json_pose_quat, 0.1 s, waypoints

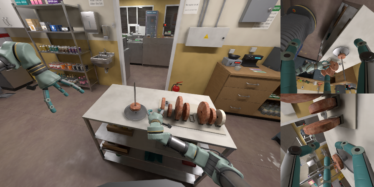R 623 -136 122, 91 -18 -36, -10 77 -63, 46, tips 0 -31 146, 27 16 147, -27 15 147. L 545 352 332, -1 -38 -93, 76 59 -25, 142, tips 0 82 147, 71 -41 147, -71 -41 147. Base. Camera 115 -2 649, 82 -4 -57, -5 -100 0
{"right": {"position": [0.623, -0.136, 0.122], "rotation": [0.502, -0.224, 0.795, -0.256], "gripper": 0.046, "thumb": [0.000, -0.031, 0.146], "index": [0.027, 0.016, 0.147], "middle": [-0.027, 0.015, 0.147]}, "left": {"position": [0.545, 0.352, 0.332], "rotation": [0.077, 0.415, 0.890, -0.175], "gripper": 0.142, "thumb": [0.000, 0.082, 0.147], "index": [0.071, -0.041, 0.147], "middle": [-0.071, -0.041, 0.147]}, "base": [0.000, 0.000, 0.000]}

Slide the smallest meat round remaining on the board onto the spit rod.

{"right": {"position": [0.612, -0.173, 0.133], "rotation": [0.484, -0.089, 0.847, -0.202], "index": [0.028, 0.016, 0.147], "middle": [-0.028, 0.016, 0.147]}, "left": {"rotation": [0.076, 0.421, 0.887, -0.173]}, "base": [0.000, -0.001, 0.001]}
